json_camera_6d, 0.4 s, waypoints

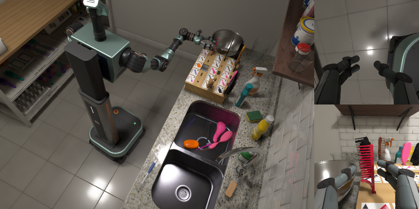R 412 -446 1635, 90 37 -22, -43 71 -56, 48, tips 0 -33 145, 12 32 147, -12 32 147. L -617 -99 2201, -11 43 90, 81 56 -17, 32, tips 0 25 145, 12 -24 147, -12 -23 146. Base. Camera 2193, 4 -55 -84
{"right": {"position": [0.412, -0.446, 1.635], "rotation": [0.057, -0.599, -0.799, -0.429, 0.708, -0.561], "gripper": 0.048, "thumb": [0.000, -0.033, 0.145], "index": [0.012, 0.032, 0.147], "middle": [-0.012, 0.032, 0.147]}, "left": {"position": [-0.617, -0.099, 2.201], "rotation": [0.575, -0.710, 0.408, 0.811, 0.560, -0.169], "gripper": 0.032, "thumb": [0.000, 0.025, 0.145], "index": [0.012, -0.024, 0.147], "middle": [-0.012, -0.023, 0.146]}, "base": [0.000, 0.000, 0.000]}

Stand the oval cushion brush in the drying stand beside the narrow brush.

{"right": {"position": [0.383, -0.465, 1.620], "rotation": [0.194, -0.560, -0.805, -0.377, 0.715, -0.588], "gripper": 0.052, "thumb": [0.000, -0.035, 0.145], "index": [0.012, 0.033, 0.147], "middle": [-0.012, 0.033, 0.147]}, "left": {"position": [-0.617, -0.099, 2.201], "rotation": [0.575, -0.711, 0.406, 0.811, 0.560, -0.169], "gripper": 0.032, "thumb": [0.000, 0.025, 0.145], "index": [0.012, -0.024, 0.147], "middle": [-0.012, -0.024, 0.146]}, "base": [0.000, 0.000, 0.000]}
